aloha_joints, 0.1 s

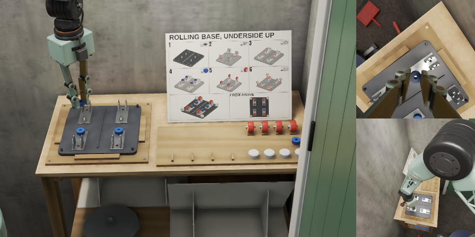R joints 19 38 117 -2 24 -62, 664 -224 104, -1 -2 -100, 71 -70 1, 24. Torso joints 145. Base. Camera -916 -568 1145, 81 1 -58, 0 -100 -2
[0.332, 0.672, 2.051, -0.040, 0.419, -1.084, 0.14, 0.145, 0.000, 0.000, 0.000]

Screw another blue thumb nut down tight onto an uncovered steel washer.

[0.334, 0.693, 2.055, 0.008, 0.391, -1.148, 0.08, 0.145, 0.000, 0.000, 0.000]
